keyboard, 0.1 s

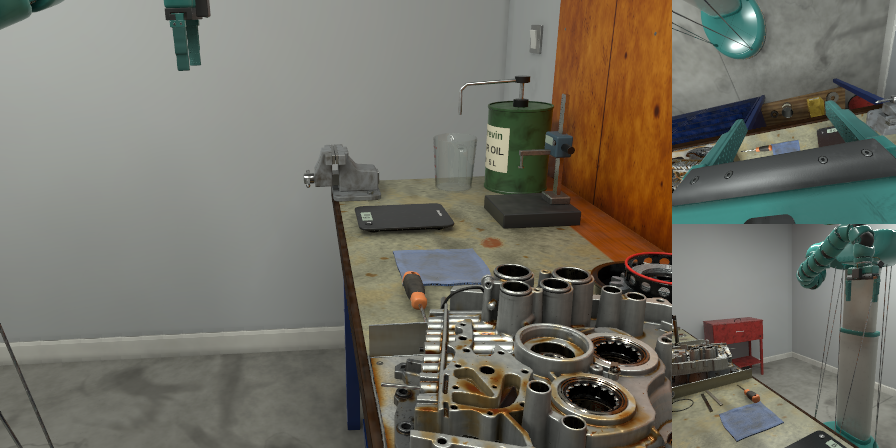R -275 75 1159, 0 100 0, -5 0 100, 110. Camera 1335, -1 33 94, 100 3 0

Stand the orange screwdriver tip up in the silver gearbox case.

> r1 x40
